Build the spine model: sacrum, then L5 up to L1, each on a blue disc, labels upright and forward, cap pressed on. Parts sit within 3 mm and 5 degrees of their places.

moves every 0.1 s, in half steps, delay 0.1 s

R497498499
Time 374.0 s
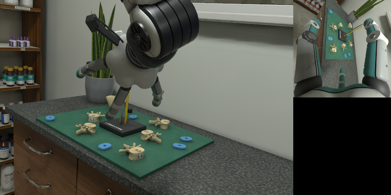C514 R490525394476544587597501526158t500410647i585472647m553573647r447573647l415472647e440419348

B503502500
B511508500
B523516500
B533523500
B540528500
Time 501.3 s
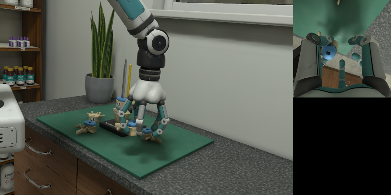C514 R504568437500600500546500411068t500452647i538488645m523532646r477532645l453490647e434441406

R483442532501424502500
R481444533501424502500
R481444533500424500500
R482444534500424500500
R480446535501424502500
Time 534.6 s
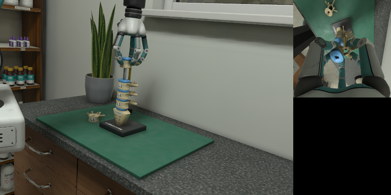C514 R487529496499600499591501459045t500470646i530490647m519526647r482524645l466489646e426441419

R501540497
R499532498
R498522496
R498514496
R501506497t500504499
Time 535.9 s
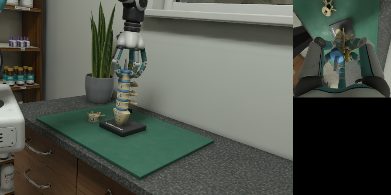C514 R487540496499600499591501459047t500469646i531489647m519527647r482525645l464488647e428442421

Rt500499500i502499500m501502500r499501500l499500500
Rt500495500i505498500m503504500r497504500l495498500
Rt500490501i508497500m505506500r495507501l492497500
Rt500489501i509497500m505507500r494509501l491497500
Rr495507501l495498500
Rt500496500m502503500l499500500
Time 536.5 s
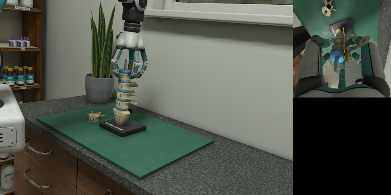C514 R487540496499600499591501459064t500460647i539487647m524533647r477531646l457486647e428442421

Rl501500500
Rl502501500
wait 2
R501494497l501500500
R499486498
R498472496
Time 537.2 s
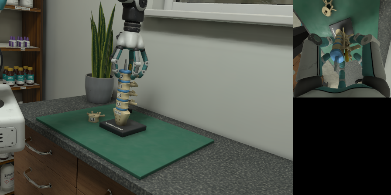C514 R487540496499600499591501459072t500456647i542486647m526536647r474535647l457486647e428442421

R498456496
R495438498500502500500
R490426503500504500500t500499500i501500500m501501500r499501500l499500500
R477428508500510500500
R463438515500516500500t500499500r499501500
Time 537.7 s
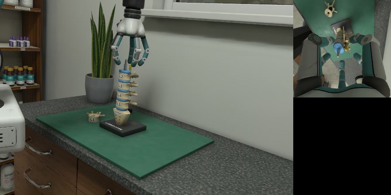C514 R486527496499600499591501458072t500456647i543486647m526536647r474536647l457486647e425441418

R447464523500524500500
R438494528500530500500
R434530530500532500500
R438558528500530500500
R447578523500528500500
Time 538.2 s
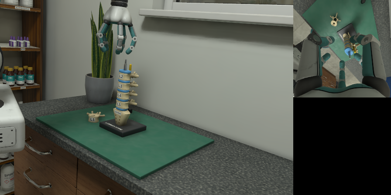C514 R472522503500600499578500438074t500455647i543486647m527537647r473537647l457486647e420440418

R454590520502526499500
R461598516502522499500
R468600512502520499500
R477602508503518501500
R481604507503516501500
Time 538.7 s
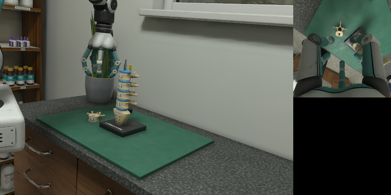C514 R460547509500600499562499421074t500455647i543486647m527537647r473537647l457486647e420442425

R487602505500514500500
R489598501500512500500
R493584499502508499500
R496566497502504499500
R499540498502502499500
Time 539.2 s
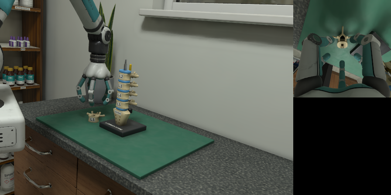C514 R456574511500600499552499414075t500455647i543486647m527537647r473537647l457486647e424449437

R499520498
R498508496
hold
hold
hold
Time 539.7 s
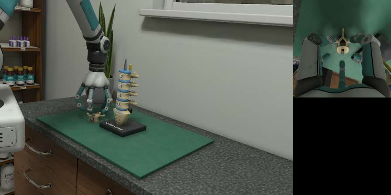C514 R456581511500600500551500414075t500455647i543486647m527537647r473537647l457486647e425451440

R501506497
R502514499
R502524499
R502528499
R501522497
R499512498
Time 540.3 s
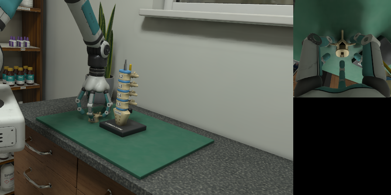C514 R457586511500600500551500414075t500455647i543486647m527537647r473537647l457486647e427453443

R498506496
hold
hold
Rt500502500i497501500m499498500r501498500l502500500
Rt500505500i494502500m497495500r503496500l505501500
Rt500508500i491503500m495493500r505493500l508503500
